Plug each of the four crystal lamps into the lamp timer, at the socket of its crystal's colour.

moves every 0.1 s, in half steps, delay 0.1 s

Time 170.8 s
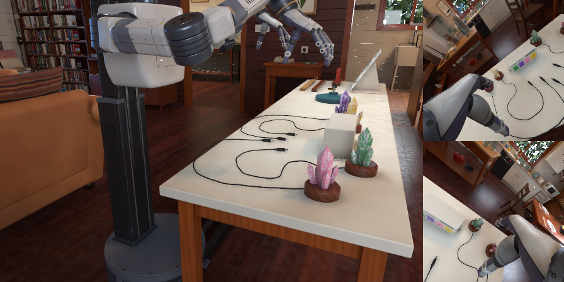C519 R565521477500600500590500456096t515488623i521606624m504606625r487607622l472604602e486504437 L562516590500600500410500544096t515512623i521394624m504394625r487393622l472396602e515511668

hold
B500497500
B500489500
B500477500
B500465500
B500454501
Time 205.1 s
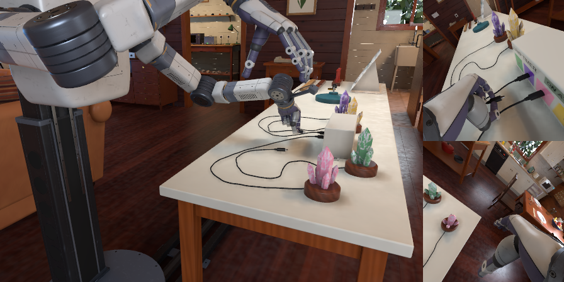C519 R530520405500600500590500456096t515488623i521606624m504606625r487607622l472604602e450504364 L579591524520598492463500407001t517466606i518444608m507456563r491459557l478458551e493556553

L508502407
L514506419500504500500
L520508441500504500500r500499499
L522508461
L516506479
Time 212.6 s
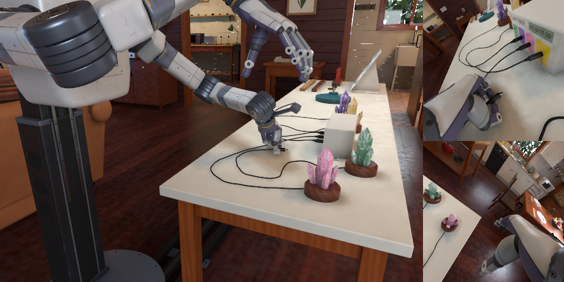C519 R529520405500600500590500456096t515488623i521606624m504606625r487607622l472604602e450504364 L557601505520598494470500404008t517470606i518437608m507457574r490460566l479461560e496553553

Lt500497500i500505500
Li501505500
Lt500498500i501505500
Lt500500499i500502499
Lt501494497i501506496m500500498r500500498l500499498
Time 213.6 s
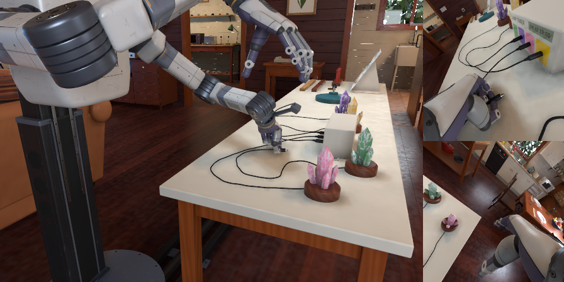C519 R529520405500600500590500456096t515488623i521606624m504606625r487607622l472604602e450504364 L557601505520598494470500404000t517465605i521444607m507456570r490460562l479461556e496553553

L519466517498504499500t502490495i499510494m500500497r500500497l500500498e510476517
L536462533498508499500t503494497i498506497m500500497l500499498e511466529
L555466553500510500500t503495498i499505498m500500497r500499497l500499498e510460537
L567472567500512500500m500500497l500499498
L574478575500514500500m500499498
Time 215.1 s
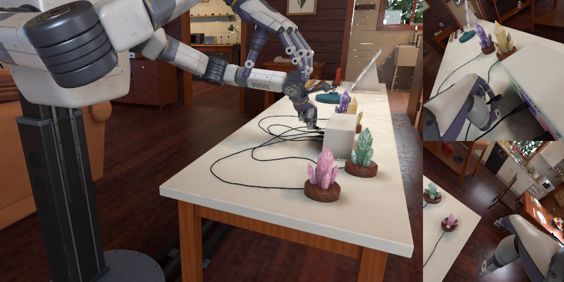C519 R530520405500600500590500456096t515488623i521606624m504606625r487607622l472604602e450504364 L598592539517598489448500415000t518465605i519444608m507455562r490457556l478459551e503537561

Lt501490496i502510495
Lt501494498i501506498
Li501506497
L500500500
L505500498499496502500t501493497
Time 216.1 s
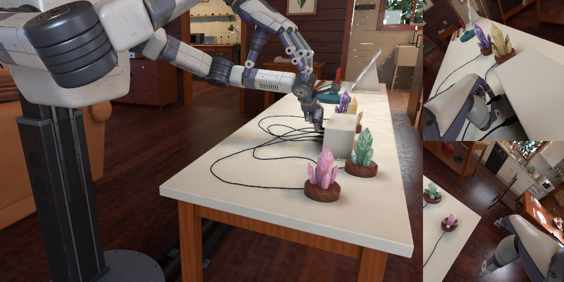C519 R530521405500600500590500456096t515488623i521606624m504606625r487607622l472604602e450504364 L603592538516598491453500412001t518466606i518444608m507455562r490457556l478459551e507537553

L510500491
L511500490
L509498489t502492496i502508496
Lt502490495i502509494
Lt503489495i502511494
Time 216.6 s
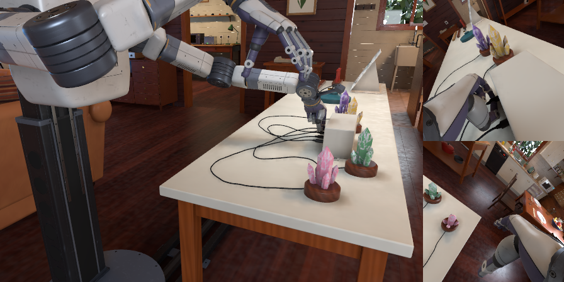C519 R529520406500600500590500456096t515488623i521606624m504606625r487607622l472604602e450504364 L605592537516598492454500411001t517465606i519444608m507455562r490457556l478459551e508537550

Lt503488494i502512493
Lt503487493i502513492
L506500492t504484491i504516490
L512500488t504479488i504520486
L515500481t504479487i503521485
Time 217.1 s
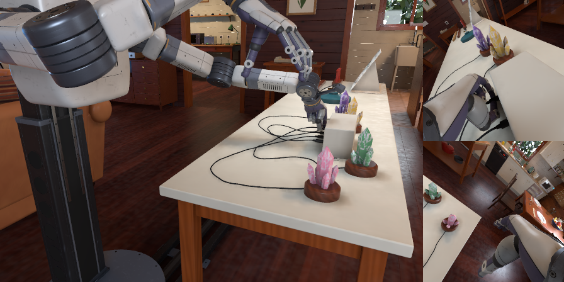C519 R529520406500600500590500456096t515488623i521606624m504606625r487607622l472604602e450504364 L605592537516598492454500411000t517464605i519444608m507455562r490457556l478459551e508537549

L520500476
L521500472t506479487
L523500473t505479487
hold
L509498489
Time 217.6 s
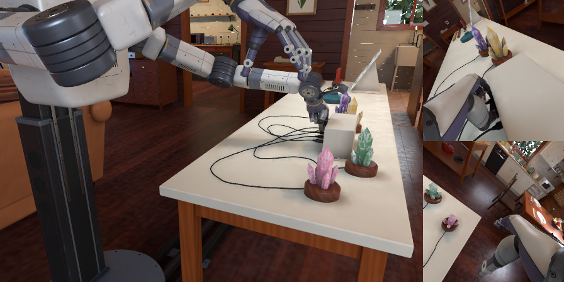C519 R529520406500600500590500456096t515488623i521606624m504606625r487607622l472604602e450504364 L607592536516598492455500411000t514464605i519444608m507455562r490457556l478459551e510537546

L502500501
L501500503
hold
hold
hold
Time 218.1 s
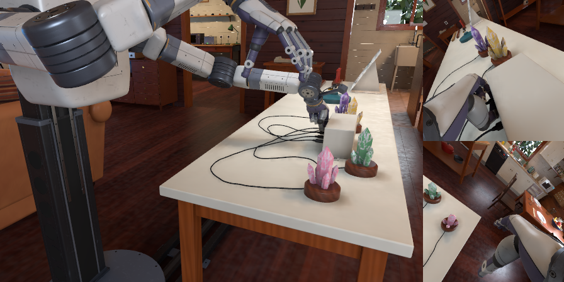C519 R529520405500600500590500456096t515488623i521606624m504606625r487607622l472604602e450504364 L607592536516598492454500411000t515464605i519444608m507455562r490457556l478459551e509537548

L503500497t502489494i502512493
Lt499500500i500501500
Lt500502500i499498500
Lt500504500i498496500
Lt501506500i499493499m500501503r500501502l500501501
Lt502506500i499493499m500501507r501503503l501503503
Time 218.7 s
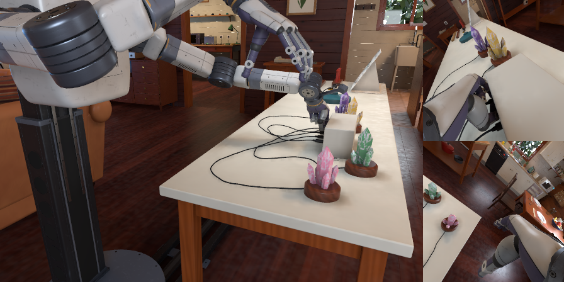C519 R530521405500600500590500456096t515488623i521606624m504606625r487607622l472604602e450504364 L607592536516598491454500411007t515469606i518439608m507456563r490458556l478459551e509537547

Lt502501500i499496499m500502507r500502506l501502505
Lt502500501i499500500m499500506r500501504l500501503
L497488501i500501500m499500505r500500503l500500502
L495468502r500500502l500500502
L488446508r500500502
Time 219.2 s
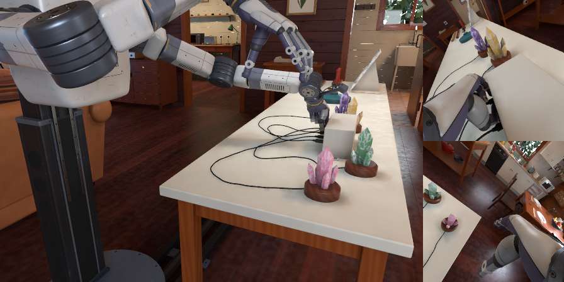C519 R530521405500600500590500456096t515488623i521606624m504606625r487607622l472604602e450504364 L607590536516598492454500411009t517470607i518436608m506457573r490460562l478461556e509536549

L481432509m500499501r500500502l501500502
L480438511r500500502l501500502
L486464507r500500502
L495490502r500500502l500500501
Ll500500501
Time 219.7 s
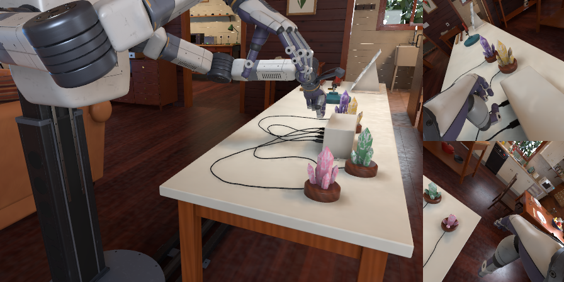C519 R529520405500600500590500456096t515488623i521606624m504606625r487607622l472604602e450504364 L603579538516598491454500411009t517470607i518436608m506456574r490460566l479461559e508534555

hold
hold
hold
L483486510t499511501i499488500e490490526
L463470519t497517508i498481509
L442454531t497517509i498485509
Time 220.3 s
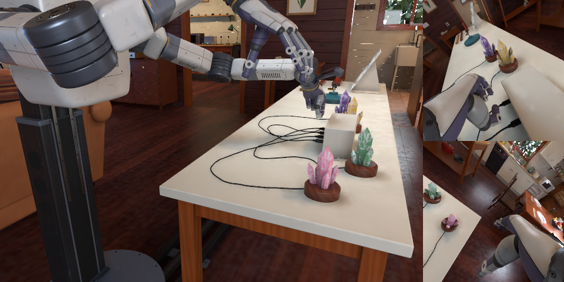C519 R530521405500600500590500456096t515488623i521606624m504606625r487607622l472604602e450504364 L600577539516598492454500411024t516480610i516425611m506456574r490460566l479461560e506532559

L431448533i499490507
L426446537t500506503
L427444536
L426444537t500502501
L427446536t500501501
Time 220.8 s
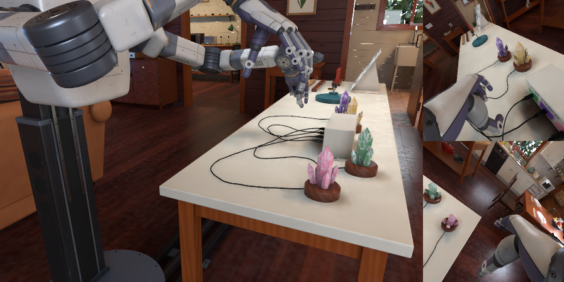C519 R530521405500600500590500456096t515488623i521606624m504606625r487607622l472604602e450504364 L584564547517598492454500411041t515491617i515415618m506456574r490460566l479461560e496526577

L434450534
L444456528
L460468522
L472478514
L486490507
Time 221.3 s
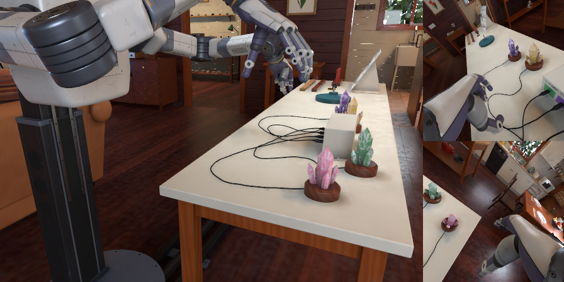C519 R529520405500600500590500456096t515488623i521606624m504606625r487607622l472604602e450504364 L572555553517598492454500411042t515492618i515415618m506456574r490460566l479461560e488517588

hold
hold
L500500500
hold
hold
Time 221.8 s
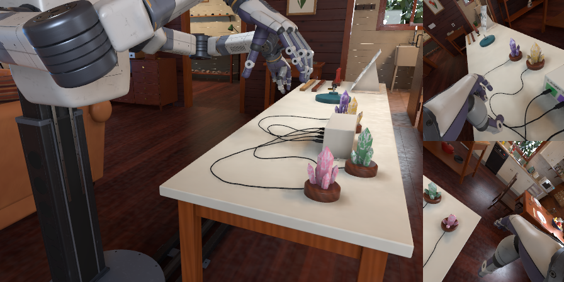C519 R530521405500600500590500456096t515488623i521606624m504606625r487607622l472604602e450504364 L571555554516598491454500411042t515492618i515415618m506456574r490460566l479461560e487516588

hold
hold
hold
hold
hold
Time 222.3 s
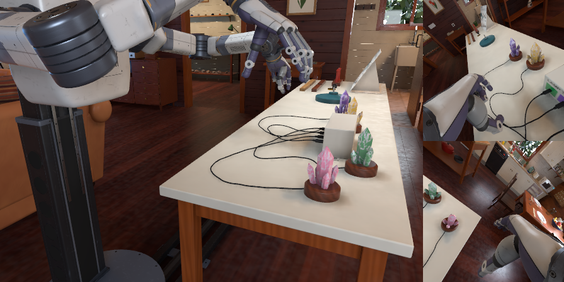C519 R530520405500600500590500456096t515488623i521606624m504606625r487607622l472604602e450504364 L571555554516598492454500411042t515492618i515415618m506456574r490460566l479461560e487516588

done
